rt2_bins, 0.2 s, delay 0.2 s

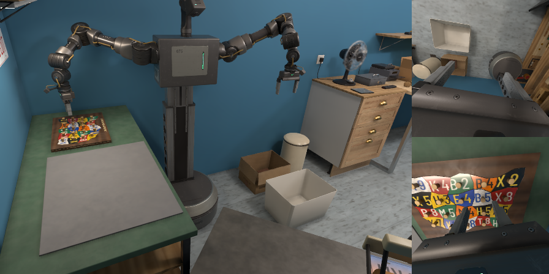R -2 -685 110, 0 0 -100, -97 -24 0, 52. L 360 522 257, 0 0 -100, 0 -100 0, 110. Base. Camera 1589 -471 718, -82 33 -46, 35 93 4

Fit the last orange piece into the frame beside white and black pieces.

0 134 152 137 128 127 128 0 128 128 128 128 128 128 0 128 128 128
